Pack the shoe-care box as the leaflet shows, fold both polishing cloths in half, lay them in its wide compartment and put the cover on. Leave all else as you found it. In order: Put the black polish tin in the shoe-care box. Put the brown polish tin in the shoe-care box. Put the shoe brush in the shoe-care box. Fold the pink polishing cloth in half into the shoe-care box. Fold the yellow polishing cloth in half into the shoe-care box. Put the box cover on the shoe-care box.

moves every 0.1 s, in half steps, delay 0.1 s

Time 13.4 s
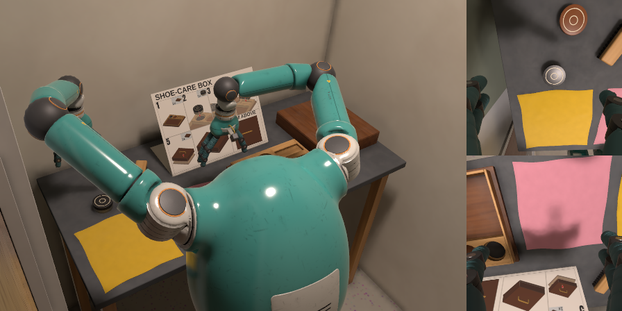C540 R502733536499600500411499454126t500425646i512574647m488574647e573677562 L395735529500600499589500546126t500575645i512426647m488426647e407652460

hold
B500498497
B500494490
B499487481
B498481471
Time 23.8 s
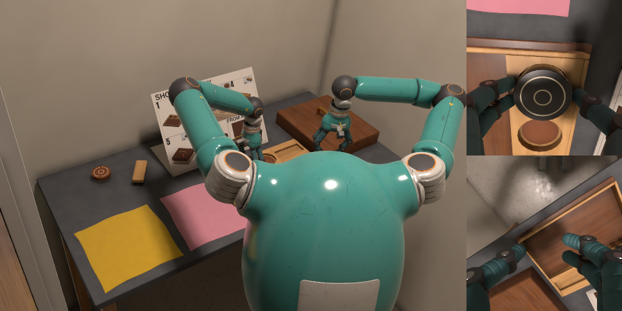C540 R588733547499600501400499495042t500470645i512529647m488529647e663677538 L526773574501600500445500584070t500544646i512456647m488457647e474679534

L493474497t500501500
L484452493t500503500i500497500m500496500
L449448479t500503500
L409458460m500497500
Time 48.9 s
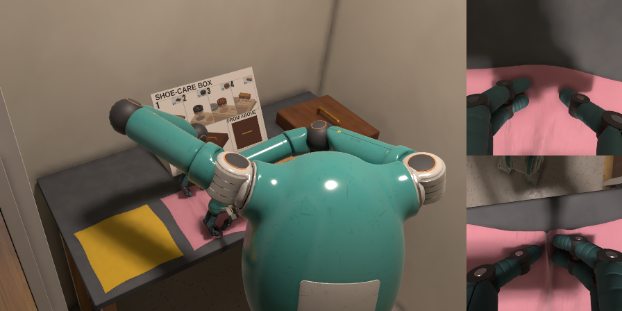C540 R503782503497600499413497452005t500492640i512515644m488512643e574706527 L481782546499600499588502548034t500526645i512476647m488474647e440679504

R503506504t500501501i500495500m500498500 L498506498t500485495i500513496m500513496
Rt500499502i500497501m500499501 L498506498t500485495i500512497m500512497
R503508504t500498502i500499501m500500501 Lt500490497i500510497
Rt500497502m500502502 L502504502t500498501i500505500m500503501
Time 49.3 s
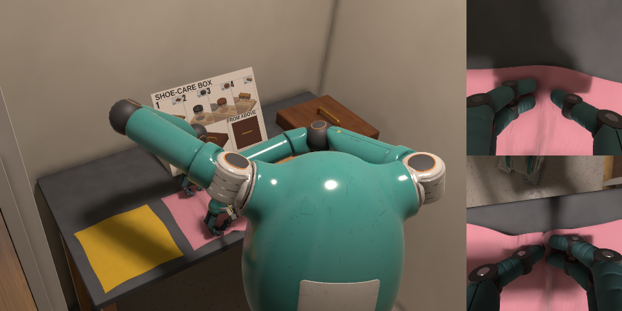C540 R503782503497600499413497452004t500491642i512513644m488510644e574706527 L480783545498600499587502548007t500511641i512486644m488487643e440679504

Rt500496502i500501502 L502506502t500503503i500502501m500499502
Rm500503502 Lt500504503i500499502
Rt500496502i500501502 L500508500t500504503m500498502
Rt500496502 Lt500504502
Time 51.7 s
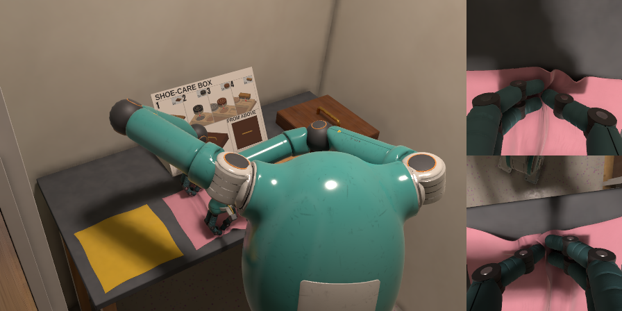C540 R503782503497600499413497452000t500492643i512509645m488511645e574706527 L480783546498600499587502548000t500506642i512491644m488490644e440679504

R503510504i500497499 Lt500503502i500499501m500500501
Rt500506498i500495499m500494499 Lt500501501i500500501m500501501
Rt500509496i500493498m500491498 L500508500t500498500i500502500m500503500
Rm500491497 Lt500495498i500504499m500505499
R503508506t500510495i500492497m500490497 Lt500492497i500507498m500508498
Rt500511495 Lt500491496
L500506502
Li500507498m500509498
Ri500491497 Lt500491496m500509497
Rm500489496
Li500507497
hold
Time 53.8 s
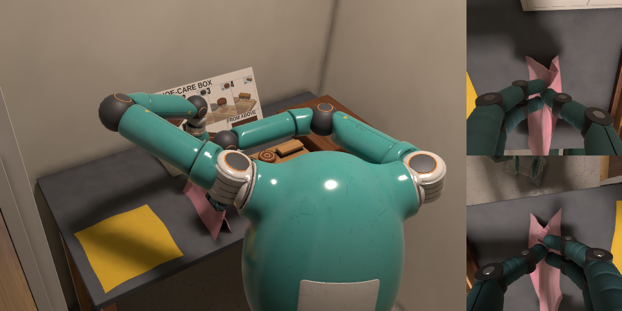C540 R505752505500600500412500452000t500494643i512507645m488507645e575690531 L482752546500600500588500548000t500505643i512493645m488493645e437667493

R550450538500478498500 L517450515500478498500
R562470548498466498500 L515470514500464498500
R569484556498460498500t500511495 L519484513500460500500
R573492562500458498500 L525490516498460500500
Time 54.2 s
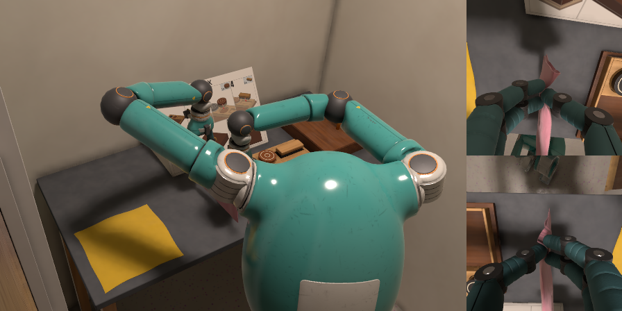C540 R518744515500600500425500434000t500494643i512507645m488507645e589686539 L486744549500600500575500567000t500505643i512493645m488493645e439665495

R575496565500458498500 L532494518498458500500
R576496569500458498500m500491496 L534498518500458500500
R574496572500460500500 L537498515500460500500
R570496572498460500500 L539496513500460500500e524488530
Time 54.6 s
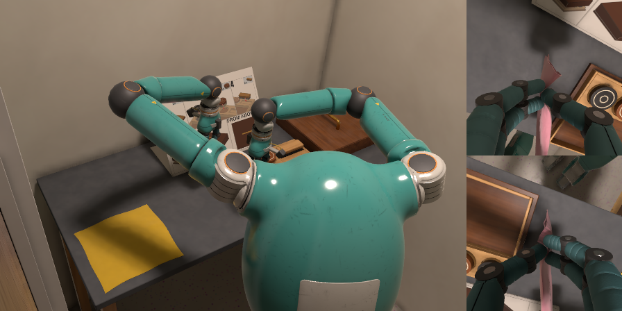C540 R534743531500600501450501414000t500494643i512507645m488507645e608686546 L493743553500600500550500586000t500505643i512493645m488493645e443664502

R568496573498458498500 L541496513500458500500
R566496573500458498500e571494507 L543496512500458498500
R563498574500458500500e566494504 L547498510500458498500i500509497m500508497
R561496574500458500500 L549496509500458500500
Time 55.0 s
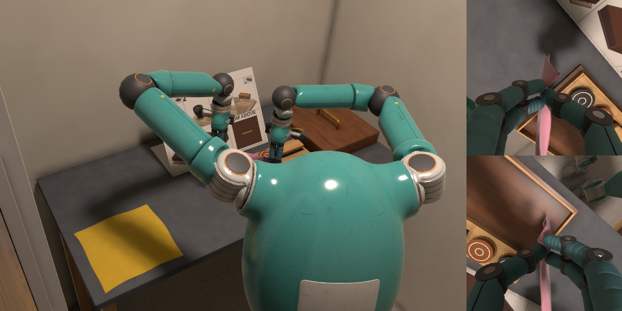C540 R551742549500600500483500401000t500495643i512507645m488507645e624686548 L504742556500600500516500599000t500505643i512493645m488494645e449662509

R559496575500458500500 L553496511500460500500
R555496577500458500500 L555498510500460500500t500490495
R553496578500458500500 L557498510500458500500i500509496m500508496
R551496576500458500500 L559496509500458498500
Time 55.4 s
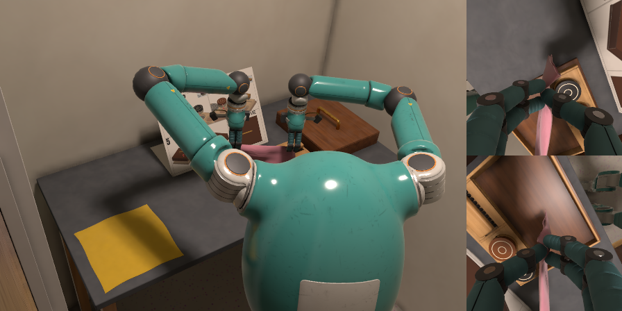C540 R563741566500600500515500401000t500495643i512507645m488507645e635686548 L517741558500600500485500599000t500505643i512494645m488494645e457660517

R546496575500458500500 L563496511500458498500
R544496573500458500500 L565496510500458500500e553488535
R539496570500460500500 L563496511500462500500e555484531
R534498563500466500500 L557496510500466500500
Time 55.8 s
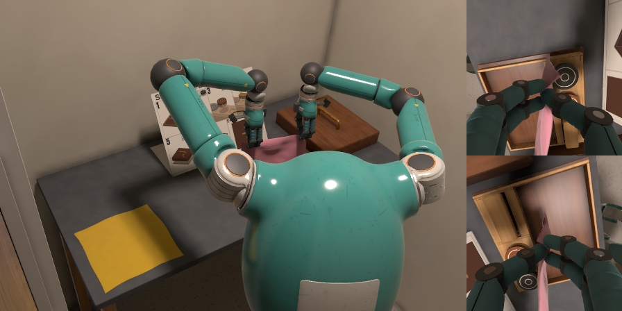C540 R573740582500600500544499410000t500495643i512507645m488507645e638686547 L530740561500600500456500590000t500505643i512494645m488495645e468658524

R525498546502474500500 L542498508500474498500
R513498528502482500500 L529498505500482498500
R505498513500490500500 L514500501
hold
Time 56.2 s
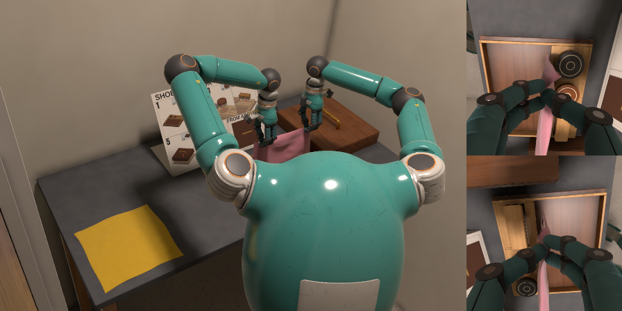C540 R575739588501600500554500416000t500495643i512507645m488507645e638686547 L536740562501600500446500584000t500505643i512494645m488495645e474657527

hold
hold
hold
hold
hold
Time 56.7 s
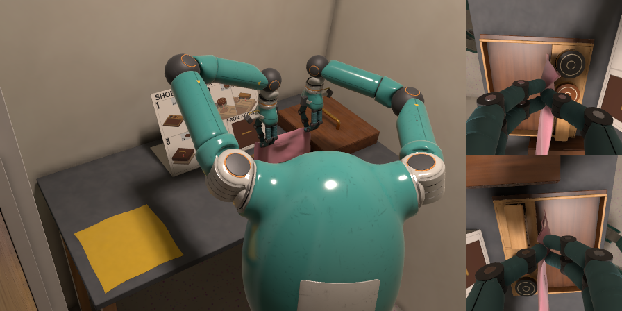C540 R575739588501600500554500416000t500495643i512507645m488507645e638686547 L536740562501600500447500585000t500505643i512494645m488495645e474658527

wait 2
R498524502 L500520498500498502500
R498548502e502518500 L503540495
R503560493502500502500 L508550488
R511554484505500503500 L514550479502500502500
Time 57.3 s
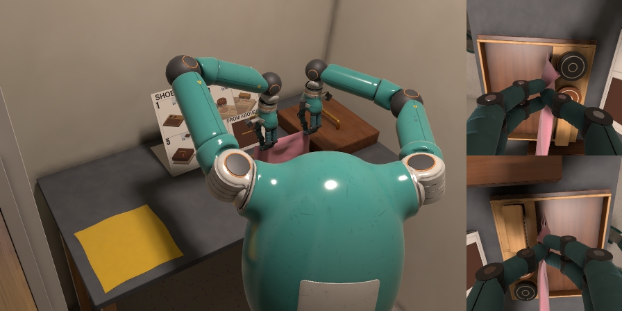C540 R575746588501600500554500416000t500495643i512507645m488507645e639690547 L536746561500600500446500584000t500505643i512494645m488495645e475660529

R519550470507500505500 L522550465505500503500
R524544463507500505500 L527544458507500505500t500490495
R525542461507500505500 L528542456507500505500
R525542461507500505500 L528542456507500505500
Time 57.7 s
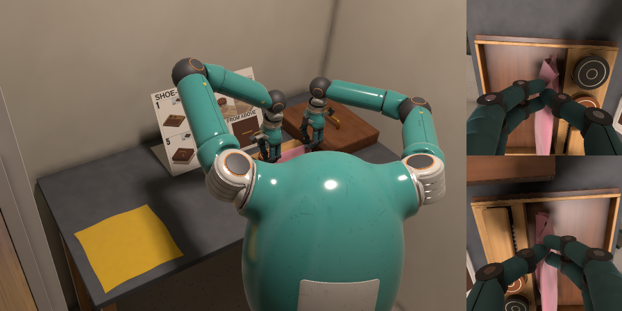C540 R579757581497600505554506416000t500495643i512507645m488507645e650696544 L541756553497600504446495584000t500505643i512494645m488495645e481663532

R525542461507500507500 L528544456507498505500
R525542461507500507500 L528546456507500505500
R525544461509500506500 L529546458507500505500
R524544463511500506500 L525546461507500505500m500507497
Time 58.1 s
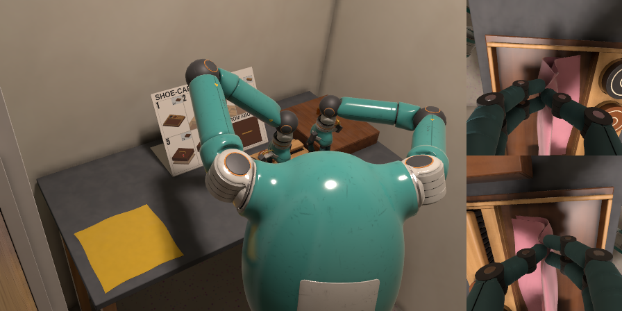C540 R585766573493599512553514417000t500495643i512507645m488507645e661701540 L547766544493599510446488584000t500505643i512493645m488495645e491667537

R520538468509500504500t500504497i500496498m500496498 L520538466507500505500t500496498i500504498m500502499e549518513
R516530475507500505500t500493501i500506501m500506500 L518528474507500503500t500508501i500494500m500493501e540512509
R508516488t500485502i500512501m500512501 L510516486t500515503i500487502m500486502
Rt500484503i500514502m500514502 Lt500517503i500486502m500486502
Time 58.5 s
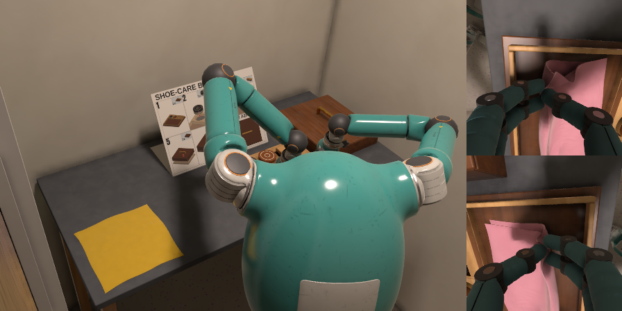C540 R589774567489598519553522418000t500492643i512509645m488509645e667704536 L552773537490598515447483583000t500507643i512492645m488492645e499670539

Ri500510501m500509501 Lt500511502i500490501m500490501
Rt500496501i500504501 Li500496500m500496500
Rt500499500m500501500
R500496500 L500496500
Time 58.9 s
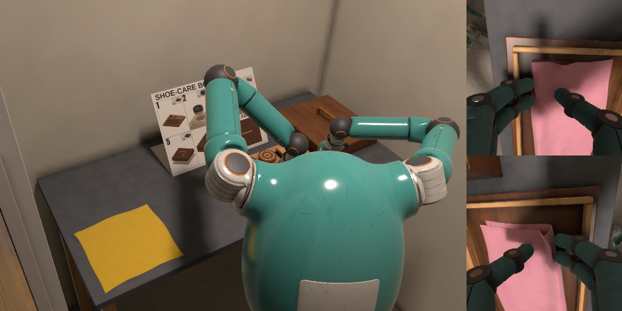C540 R589774567489598518553522418024t500479646i512520647m488520646e667704536 L552774537491599514447483583024t500521646i512480647m488480646e499670539

R496474501 L497474505
R488452502498504500500t500496500i500504500m500504500 L488450514500504500500t500504500i500496500m500496500
R467448508496522499500t500491500i500509500m500509500 L463448543496520501500t500509500i500491500m500491500
R441458513489542498500 L437460575492538499500
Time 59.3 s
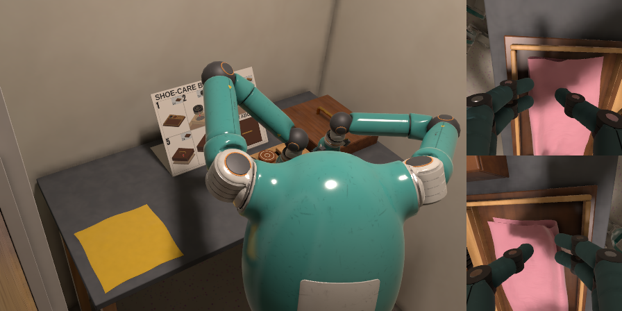C540 R587767567489598518550521416028t500477646i512521647m488521646e663700538 L550766540491599514449483585027t500523646i512479647m488479646e492664536

R414476520487556498500 L420478596492546499500e411490472
R398492523486564499500 L413492602492548499500e424504473
R402498520486566499500 L413498604492548499500e435518480
R412496520487564498500 L415498603492548499500e448526485
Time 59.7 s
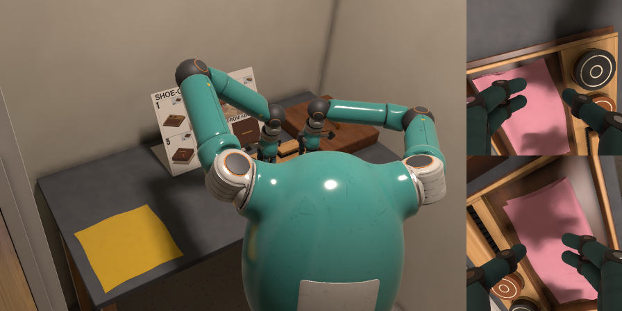C540 R568763571496599510509510401042t500470646i512529647m488529646e639702546 L532762561496599510480490597041t500530646i512471647m488471647e475665531

R426502516487558498500 L417502599492552499500e464534492
R436498516490550500500 L421500598492554499500
R451500511494536499500 L425500591492552499500
R469502508496524499500 L435500579494544499500
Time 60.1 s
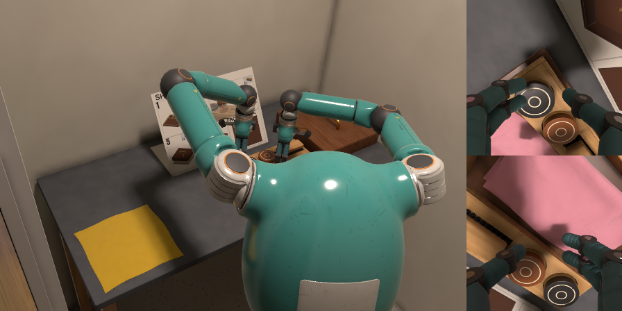C540 R552762574500600501468501405042t500470646i512529647m488529646e621703547 L514762582499600503518497598042t500530646i512471647m488471647e470674530

R485500505498512500500 L452500560498532500500
L468500538498522500500
L483500519
hold
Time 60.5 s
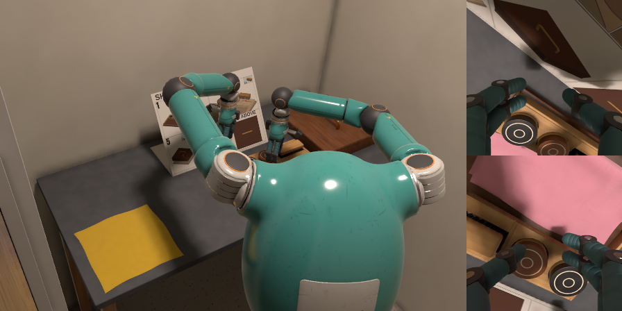C540 R549763575500600500461500408042t500470646i512529647m488529646e618703547 L504763594500600499539501592042t500530646i512471647m488471647e471679532

hold
hold
hold
B500500505
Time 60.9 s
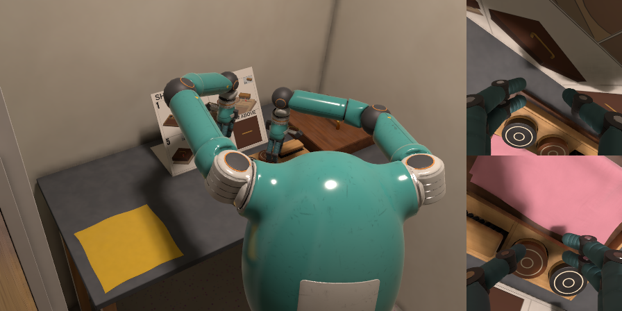C540 R549763575500600500461500408042t500470646i512529647m488529646e619703547 L504763594500600499539500592042t500530646i512471647m488471647e471678532

L500500500500502500500 B500501513
B499502523
B499503533
B498503543
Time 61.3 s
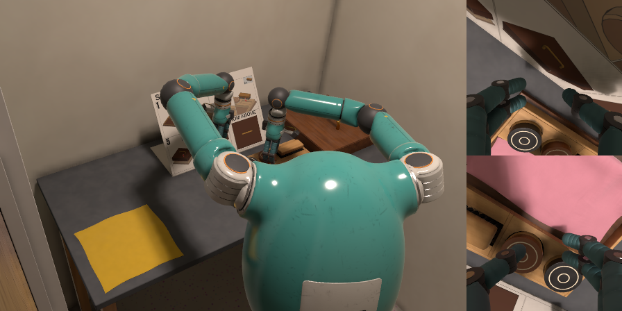C540 R540763573500600500467500406042t500470646i512529647m488529646e612703550 L495763589500600499533500594042t500530646i512471647m488471647e466679525

B498504551
B498504558
B498505564
B498505570
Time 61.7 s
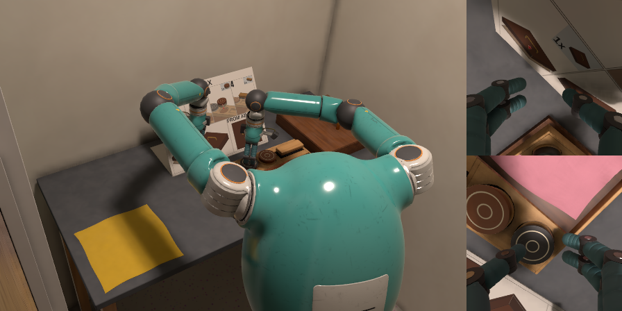C540 R518763566500600500484500401042t500470646i512529647m488529646e592703555 L470763573500600500516500599042t500530646i512471647m488471647e453678505

B497505574
B497506577
B497506578
B497505578
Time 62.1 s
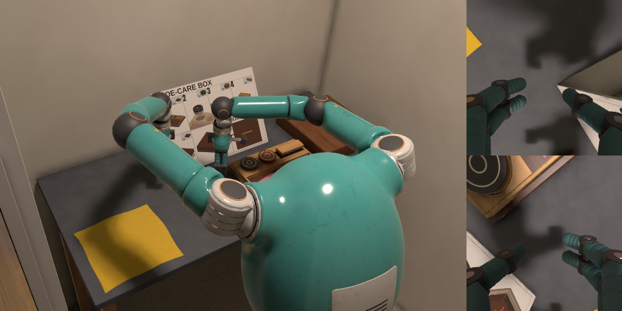C540 R491763549501600500508500400042t500470646i512529647m488529646e566703557 L443763546500600500493500600042t500530646i512471647m488471647e442678476

B497505577
B498506575
B498505571
B498505566
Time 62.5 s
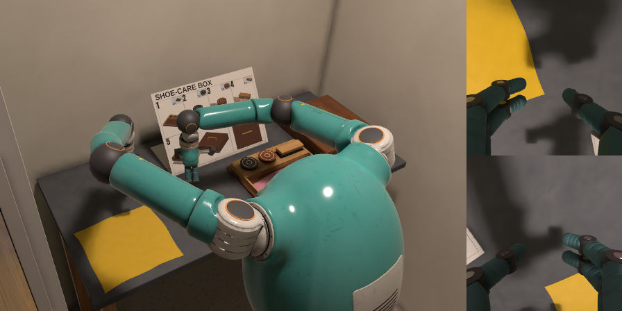C540 R471762531500600500528500404042t500470646i512529647m488529646e540703552 L425762517500600500472500596042t500530646i512471647m488471647e438678445

B498504559
B498504552
B498503544
B499503535
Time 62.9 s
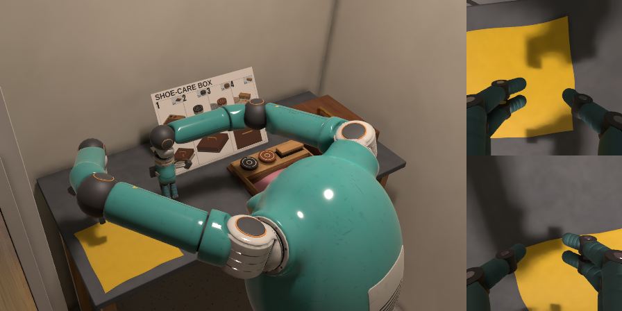C540 R457763512500600500544500410042t500470646i512529647m488529646e522703545 L414763490501600500456500590042t500530646i512471647m488471647e439679423

R500500500 B499502526
B500501516
B500500507
hold
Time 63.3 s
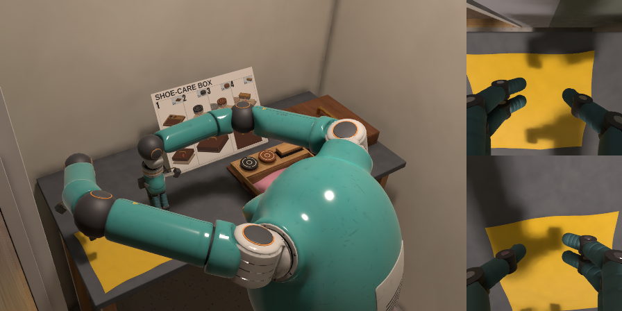C540 R453763503500600500551500414042t500470646i512529647m488529646e517703543 L411763479501600500450500586042t500530646i512471647m488471647e441679415

hold
hold
hold
R500520492500496500500 L505524486500496500500
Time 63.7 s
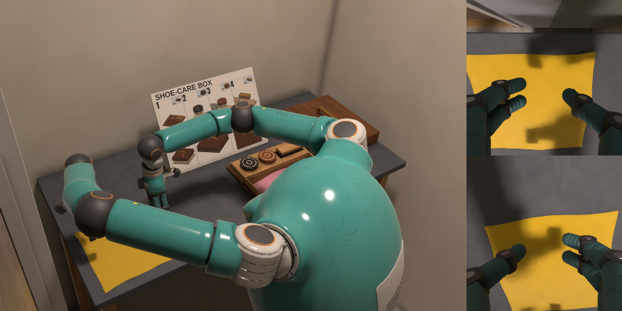C540 R453763503500600500551500414042t500470646i512529647m488529646e517703543 L411763479501600500450500586042t500530646i512471647m488471647e441679416

R499542483499492499500 L507548471500492500500
R499562480499492499500 L507568469499490499500
R499568483499492501500 L506570473500492500500
R501556490 L505560486499496501500
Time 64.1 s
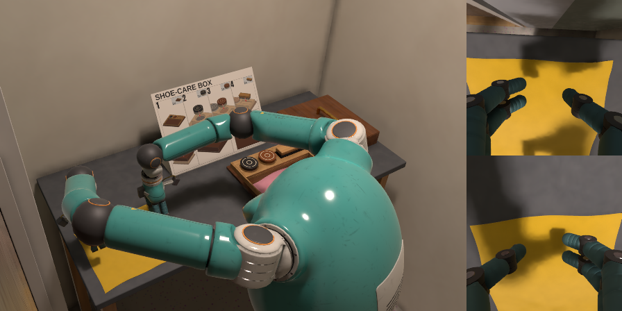C540 R453773500501600499555499416042t500470646i512529647m488529646e516710539 L413774474501600499445501583042t500530646i512471647m488471647e440684412

R501538499 L501538496
R501526501 L500524500
R500520500 L499520499
R499510499 L500510500
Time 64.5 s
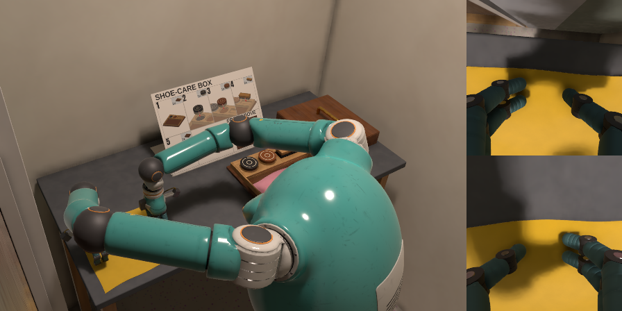C540 R453781499500600499556499417042t500470646i512529647m488529646e517713538 L413782472500600499444501583042t500530646i512471647m488471647e440688413

hold
R500502500
R500502500499500499500
hold
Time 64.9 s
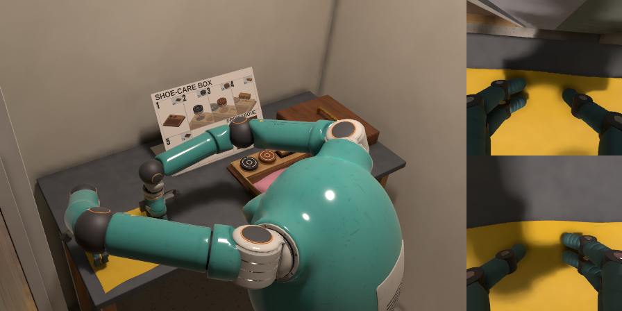C540 R453781499500600499556499417042t500470645i512529647m488529646e517713538 L413782472500600499444501583042t500530646i512471646m488471646e440688413

hold
L500506500
R500506500 L500508500
R500510500i500499500 L500510500
Rt500506499i500495499m500495499 Lt500494498i500505499m500505499
Rt500512497i500490498m500491498 Lt500487497i500509498m500510498
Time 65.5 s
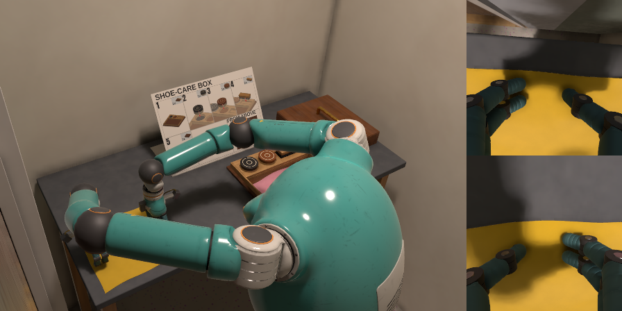C540 R453781499500600499556499417042t500470645i512529647m488528646e517713538 L413782472500600499444501583041t500529645i512471646m488471646e440688413

Rt500517495i500486497m500488497 Lt500483495i500513497m500513497
Rm500490498 Lt500487496i500512498m500512498
R499506501t500513496i500487497m500492498 Lt500491497i500512498m500512498
Rt500506499i500489498m500495499 Lt500495499i500511498m500511498
